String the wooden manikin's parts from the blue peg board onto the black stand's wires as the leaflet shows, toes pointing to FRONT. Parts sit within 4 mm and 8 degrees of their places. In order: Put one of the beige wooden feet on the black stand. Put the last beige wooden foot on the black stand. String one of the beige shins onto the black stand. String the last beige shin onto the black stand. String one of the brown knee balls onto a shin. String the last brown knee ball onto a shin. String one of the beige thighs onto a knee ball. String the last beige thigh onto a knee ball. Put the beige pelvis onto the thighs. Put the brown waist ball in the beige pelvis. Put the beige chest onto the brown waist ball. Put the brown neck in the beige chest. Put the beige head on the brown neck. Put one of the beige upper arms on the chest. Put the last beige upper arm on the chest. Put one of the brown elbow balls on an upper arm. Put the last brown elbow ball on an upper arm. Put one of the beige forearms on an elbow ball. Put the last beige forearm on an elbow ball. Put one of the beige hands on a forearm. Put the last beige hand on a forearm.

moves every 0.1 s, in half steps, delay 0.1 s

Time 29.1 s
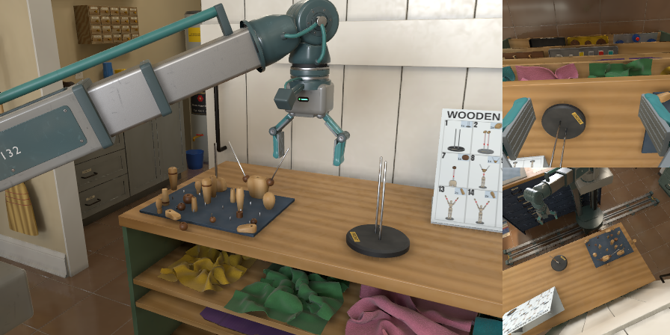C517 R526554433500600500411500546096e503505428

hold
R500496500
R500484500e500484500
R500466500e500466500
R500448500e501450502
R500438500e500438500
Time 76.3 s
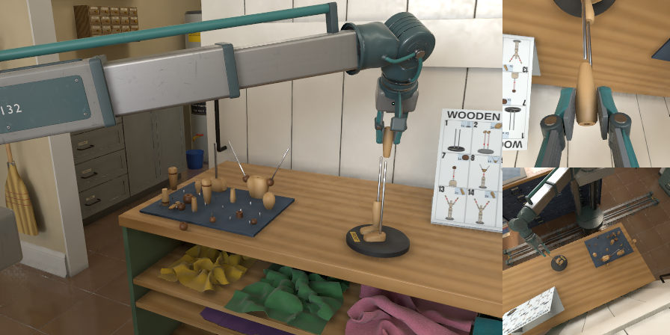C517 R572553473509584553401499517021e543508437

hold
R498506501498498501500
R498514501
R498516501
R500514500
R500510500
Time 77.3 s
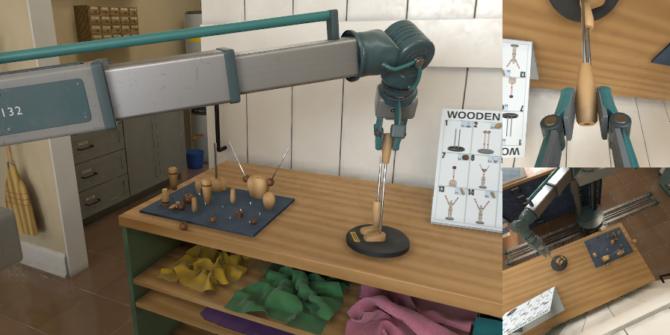C517 R572556474508585553401499516021e544511438

R500514500
R500532500
R500554500
R500568500
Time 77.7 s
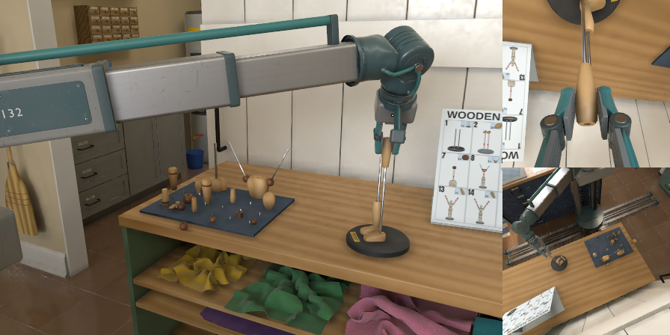C517 R572559474508585553401499516021e544512438

R500576500
R500578500499500498500
R500580500
R500580500
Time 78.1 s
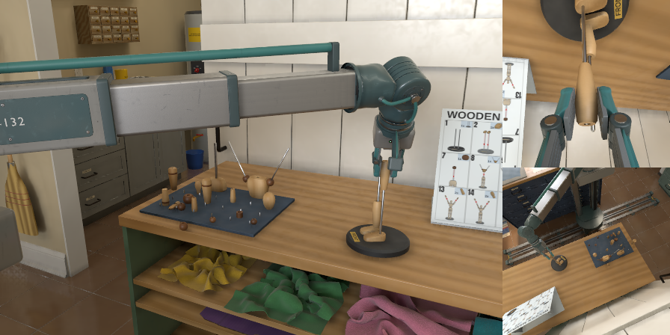C517 R572572474508585553401499516021e544523438

R500580500
R500578500
R500576500
R500572500
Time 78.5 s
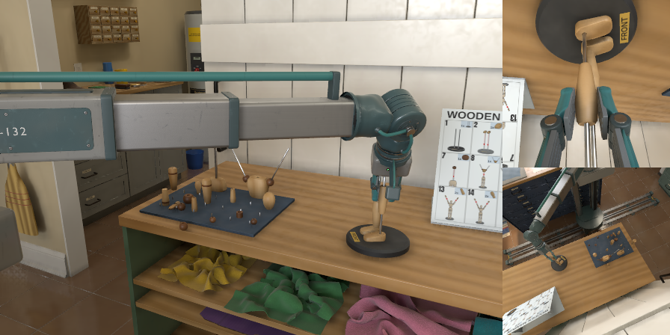C517 R572586474508585552401500516021e543536438

R500558500
R499540498500500500510
R500520500500500500509
hold
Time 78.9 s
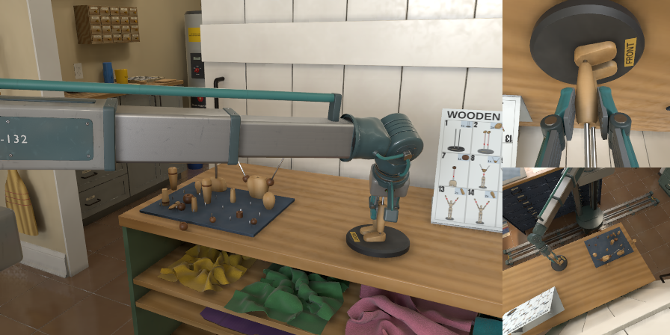C517 R572596474508585552401500516021e543545438

hold
hold
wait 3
R497488492
R495474484
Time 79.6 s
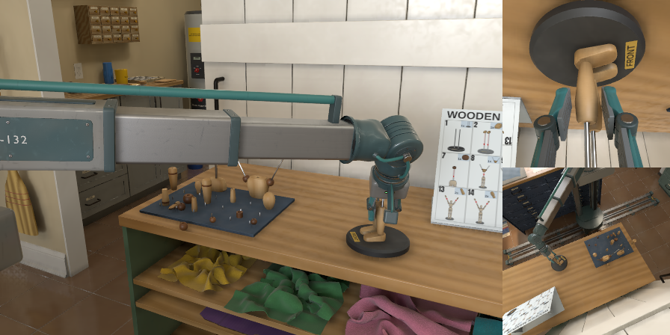C517 R572597474508585552401500516030e543546438

R491450469
R484432457
R476416447
R468410441
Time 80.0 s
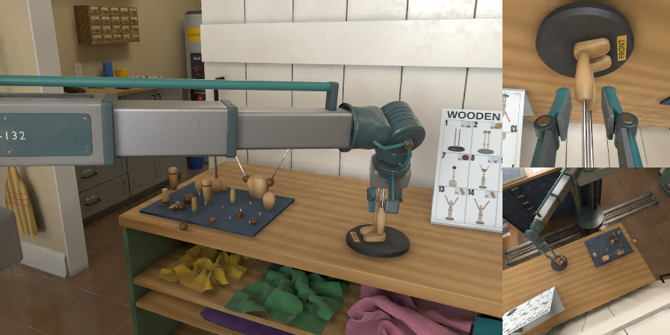C517 R570588468508585552401500516030e542540434

R466410445
R469420451
R476440460
R482464471
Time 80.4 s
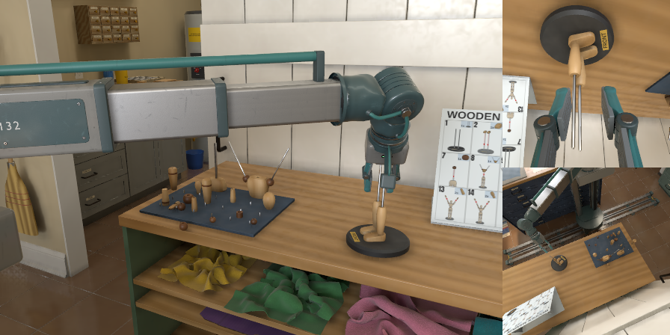C517 R565573459508585552401500516030e536526426

R490492485
R497512492
hold
R502510499
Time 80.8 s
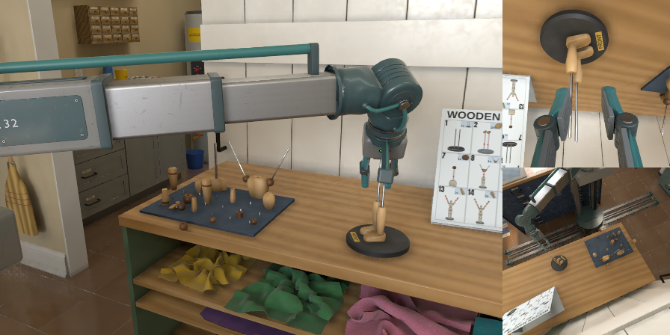C517 R563571456508585552401500516030e534523422

hold
hold
hold
B500501500
B500509500
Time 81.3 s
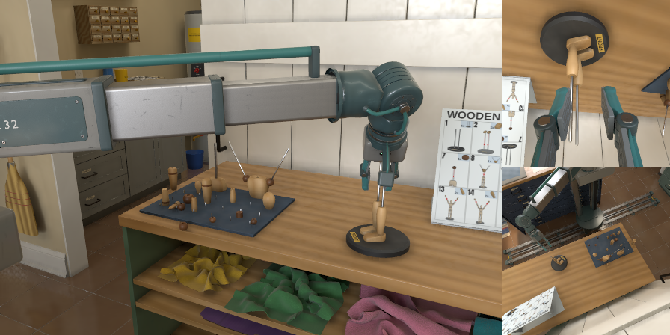C517 R563572456508585552401500516030e534524422

B500523500
B500539501
B500550501
R496498501500502500500 B499556501
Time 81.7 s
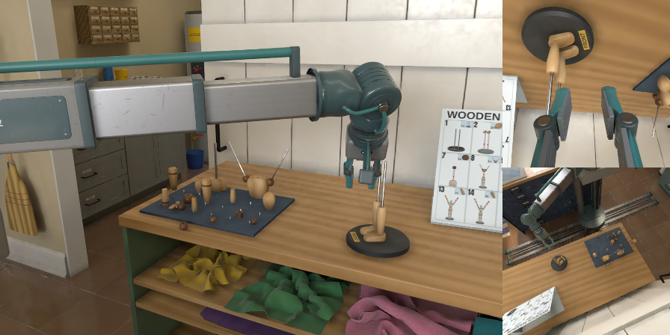C517 R553572461508585552401499516030e527524426

B499556501
B500551501
B501539500
B500523500
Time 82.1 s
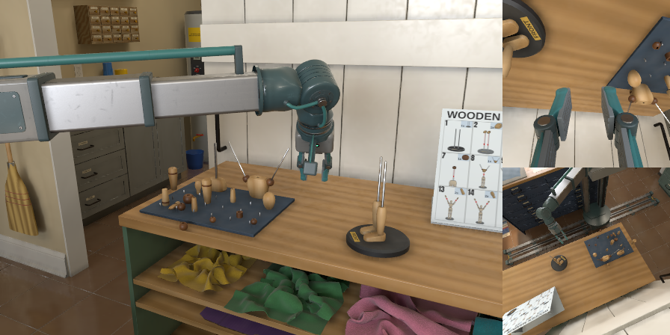C517 R532571472508585552401499516030e505524437

hold
hold
hold
hold
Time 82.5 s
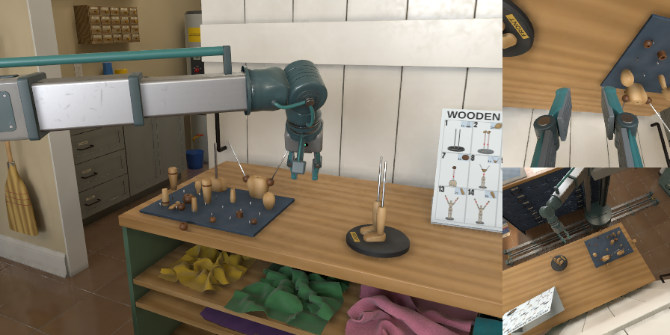C517 R530572473508585552401499516030e500524440

hold
hold
hold
R500488500
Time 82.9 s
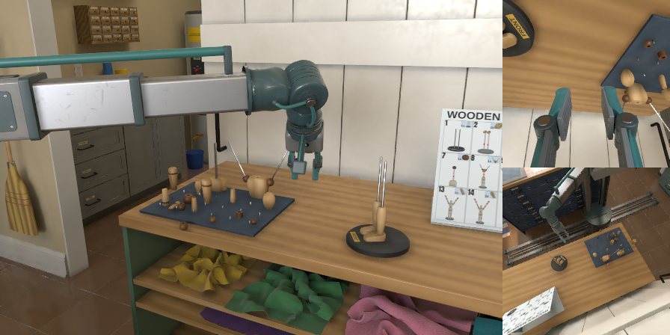C517 R530572473508585552401499516030e500524439

R496480501
R484486505497498500500
R466502512494498499500
R439520523489496499500
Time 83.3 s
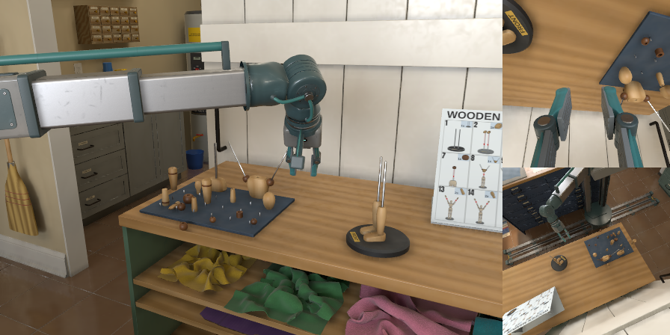C517 R528570474508585552401499516030e500522440

R415532532484494500500
R396540539482492499500
R389544540480490501500
R386546540480490501500
